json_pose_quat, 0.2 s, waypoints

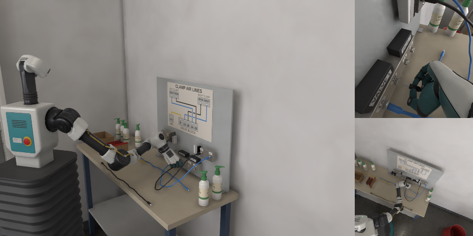R 448 -636 58, 48 -16 -86, -62 -75 -21, 1, tips 17 35 107, 18 56 108, 7 45 62, -10 43 56, -22 42 51. Base. Camera -1163 -1034 809, 94 23 -26, 24 -97 0
{"arm": {"position": [0.448, -0.636, 0.058], "rotation": [0.015, -0.898, 0.352, -0.263], "gripper": 0.001, "thumb": [0.017, 0.035, 0.107], "index": [0.018, 0.056, 0.108], "middle": [0.007, 0.045, 0.062], "ring": [-0.010, 0.043, 0.056], "little": [-0.022, 0.042, 0.051]}, "base": [0.000, 0.000, 0.000]}

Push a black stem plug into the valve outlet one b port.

{"arm": {"position": [0.455, -0.641, 0.057], "rotation": [0.014, -0.897, 0.356, -0.262], "gripper": 0.000, "thumb": [0.018, 0.042, 0.103], "index": [0.020, 0.050, 0.105], "middle": [0.007, 0.044, 0.063], "little": [-0.021, 0.042, 0.051]}}
